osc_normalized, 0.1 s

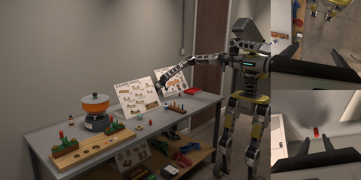R 325 -768 74, 10 -58 -81, 99 17 0, 43. L 276 -37 391, 0 0 -100, 0 100 0, 110. Base. Camera 1807 675 773, -61 -73 -31, -76 65 -3

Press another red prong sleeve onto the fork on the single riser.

[0.000, 0.000, 0.000, 0.000, 0.000, 0.000, 0.22, 0.000, 0.000, 0.000, 0.000, 0.000, 0.000, -1.00, 0.000, 0.000, 0.000]
